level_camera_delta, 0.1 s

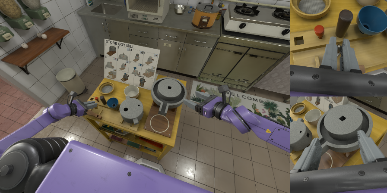R 224 466 307, -47 49 73, 84 0 54, 70. L -321 636 371, 50 63 60, 77 0 -64, 12. Base. Head 18 56. Camera 725, 0 83 56, 100 0 0

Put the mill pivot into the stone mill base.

R500500500 L539447497500507499488 B500500500 E500500
